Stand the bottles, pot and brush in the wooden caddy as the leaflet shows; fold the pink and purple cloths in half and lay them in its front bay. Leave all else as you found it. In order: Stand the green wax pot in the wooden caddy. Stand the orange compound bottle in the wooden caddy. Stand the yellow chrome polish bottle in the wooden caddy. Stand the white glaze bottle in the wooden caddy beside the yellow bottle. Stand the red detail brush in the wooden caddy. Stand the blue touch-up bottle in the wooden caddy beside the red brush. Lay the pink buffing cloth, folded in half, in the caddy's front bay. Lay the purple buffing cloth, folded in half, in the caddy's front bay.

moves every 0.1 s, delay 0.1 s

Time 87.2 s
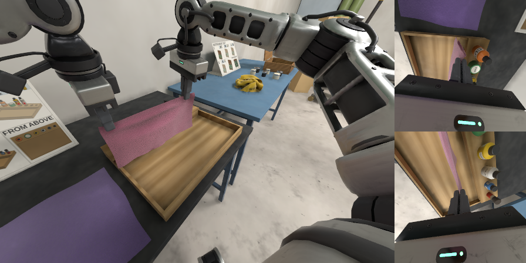C539 R490553358486598513430481569002e562515323 L448553315486598513431481569002e403511260 E476539

R493506550503493503500 L504506539503493503500e528500520
R494512542502494502500 L503512534503494502500e523505517
R498523524502496501500 L504523519501496501500
R504531506501498500500 L506532504
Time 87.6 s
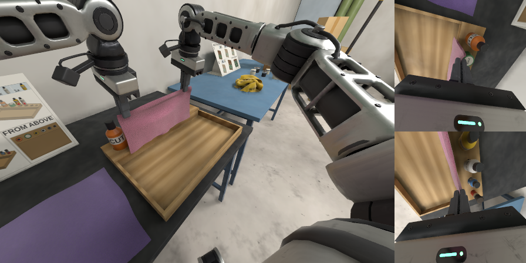C539 R487556378481597514425477561002e551518325 L449556332481597515425476561002e414512268 E476539

R512532493499500498500 L512532492499500498500
R518528486498500497500 L517528486498500496500
R521525483497500496500 L520526484497500496500
R522525483497500496500e522505498 L522525483496500497500
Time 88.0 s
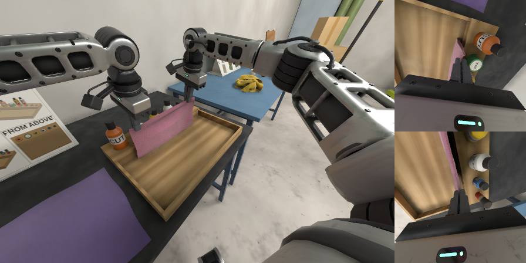C539 R493570377484598513423479560002e560525326 L455570329484598513423480561002e414520271 E476539

R521525483497500496500 L522525482496500496500e502508503
R521524483496500496500 L521524482497500496500e501509503
R522524483496500496500 L521524483497500496500
R522524483497500496500 L522525483497500496500
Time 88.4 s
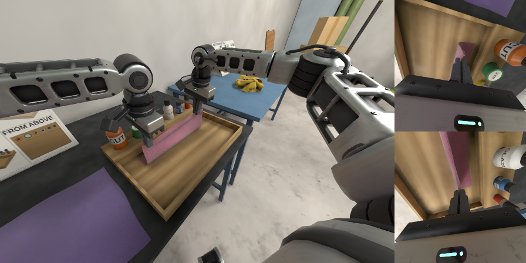C539 R500580370489599509422486561002e566526325 L463580323489599509422486561002e414523272 E476539

R522525483497500496500 L522525483497500496500
R522524483497500496500 L521524482496500496500
R522524483496500496500 L521524483496500496500
R521523484496500496500 L521523484497500496500
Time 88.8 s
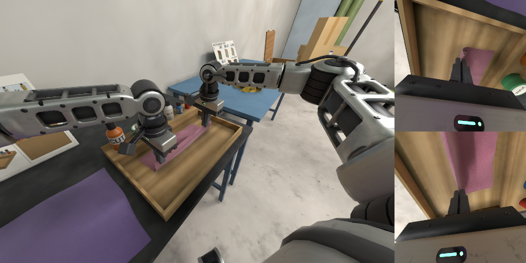C539 R510590363495600504422493562002e575530323 L473590316495600504422493562002e416529274 E476539

R517519487497500497500 L517519486498500497500
R513514490499500497518 L512514490498500497518
R507507494 L507507494
R504501496 L504501496e502498501
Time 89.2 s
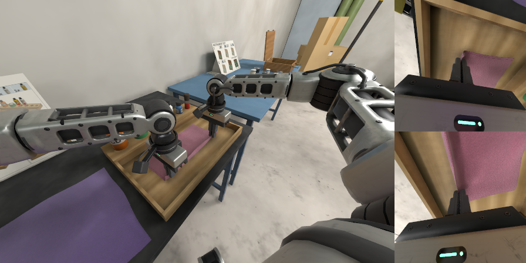C539 R517599357499600501421499562017e580533322 L480599310499600500422499562014e417535275 E476539

R505497496499500500500 L505497496e503493501
R507495494499500500504 L508495495500500500504e505496502
R508490493 L509490493e505497502
R507485494 L508485494e503493501
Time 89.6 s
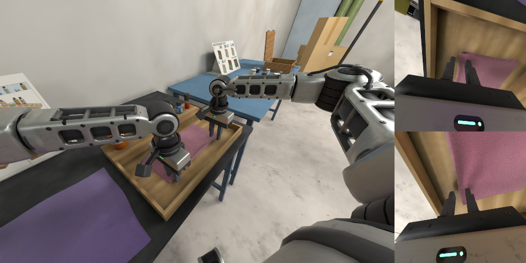C539 R520598355500600500421500562024e582533320 L483598308500600500422500562024e419534275 E476539

R505490496 L504490496e503495501
Le501496500
L500500500
hold
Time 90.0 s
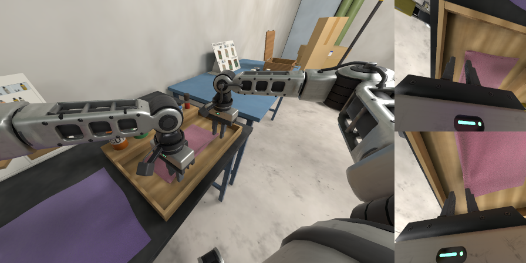C539 R522594353500600500421500562024e585532319 L485594306500600500422500562024e420531276 E476539

R500499500500500500503 L500498501500500500504
R499493500 L499491501
R499486501500500500507 L498482501500500500510
R497477502 L496470503
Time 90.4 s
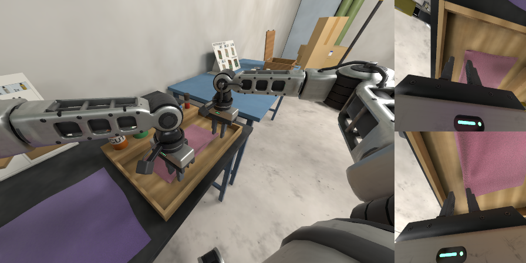C539 R522593353500600500421500562027e585531319 L485592306500600500422500562028e420530276 E476539

R494470503500500500507 L492462505500500500506
R490467502500501500500 L481462502500502500500
R486468499500502500503e489485503 L470468497500504500500
R478472492500504500500e485484504 L459476492500505500500
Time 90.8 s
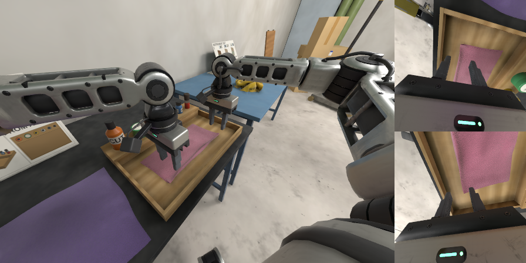C539 R519581354500600500422500562041e583527320 L480578307500600500422500563044e416524273 E476539

R473476486500506500500 L453482488500506500500
R468480482500507500500 L450485487500507500500
R465482480500507500500 L449485486500507500500
R464483478500508500500 L449485486499507501500e468495466
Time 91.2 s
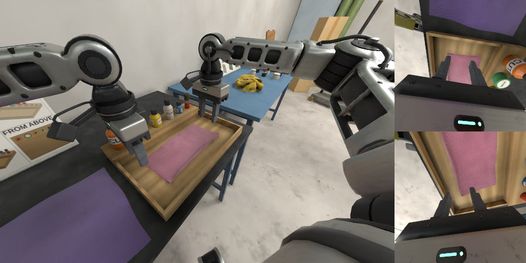C539 R508570349500600500427500568044e575521322 L461569303501600501428500570044e401522262 E476539

R464484478500508500500 L449485487499507501500
R465483478500508500500 L450485487500507500500
R464483479500508500500 L450485487500508500500
R465484479500508500500e468485499 L449485486500507501500
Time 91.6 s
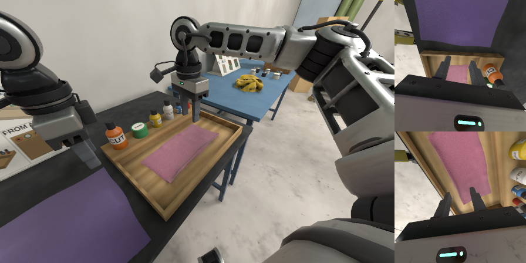C539 R493563340500600500436500576044e563516324 L439562297501600501436500577044e388521247 E476539

R466485480500508500500e469485497 L450485487500507501500
R469485481500507500500e471487496 L452486487499507500500
R472487483500506500500 L457487489499506500500e491493471
R479490487500504501500 L467490492500504500500e494491476
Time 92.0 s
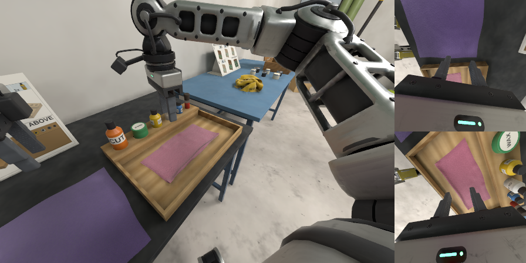C539 R477555330501600501446500584044e547509322 L415555291501600500446500584044e380521230 E476539

R486493491500503501500 L479493494500503501500
R493497496 L489497497500502501500
hold
hold
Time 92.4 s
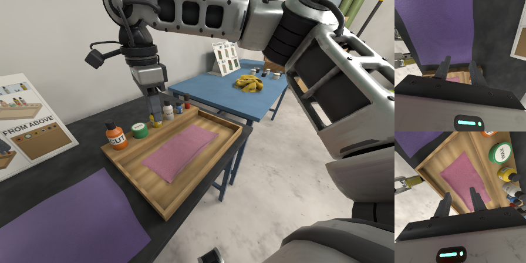C539 R472553327500600501449500586044e543508321 L407553288500600500449500586044e379520226 E476539

hold
B500500505
B500500519
R499500500 B500500538
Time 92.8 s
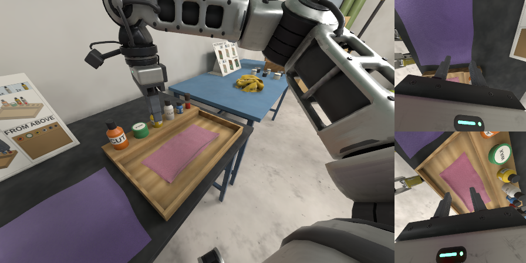C539 R472553327500600500449500586044e544508321 L407553288500600500449500586044e379520227 E476539

L499500499 B500500551
B500500554
L500500499 B500500547
B500500531
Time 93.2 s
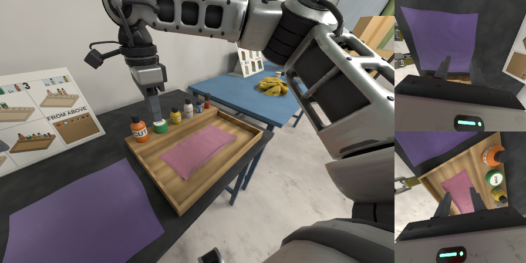C539 R472553327500600500449500586044e545508321 L407553288500600500449500586044e379520228 E476539

hold
L501500502
R501500500
hold
